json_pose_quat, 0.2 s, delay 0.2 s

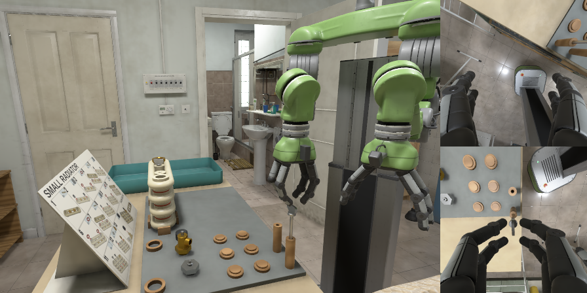R 539 85 205, 0 0 -100, -90 43 0, 20, tips 19 -18 147, 18 18 147, -18 18 147, -18 -18 147. L 460 253 210, 0 0 -100, 0 -100 0, 126, tips 18 74 147, 18 -74 147, -18 -74 147, -18 74 147. Base. Camera 1043 424 458, -62 -75 -21, -77 64 -2
{"right": {"position": [0.539, 0.085, 0.205], "rotation": [0.002, 0.536, -0.844, 0.001], "gripper": 0.020, "thumb": [0.019, -0.018, 0.147], "index": [0.018, 0.018, 0.147], "middle": [-0.018, 0.018, 0.147], "ring": [-0.018, -0.018, 0.147]}, "left": {"position": [0.460, 0.253, 0.210], "rotation": [0.000, -1.000, 0.001, 0.001], "gripper": 0.126, "thumb": [0.018, 0.074, 0.147], "index": [0.018, -0.074, 0.147], "middle": [-0.018, -0.074, 0.147], "ring": [-0.018, 0.074, 0.147]}, "base": [0.000, 0.000, 0.000]}

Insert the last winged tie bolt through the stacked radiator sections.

{"right": {"position": [0.540, 0.085, 0.185], "rotation": [-0.001, 0.543, -0.840, 0.002]}, "left": {"position": [0.460, 0.254, 0.210], "rotation": [0.001, -1.000, 0.001, 0.001]}}
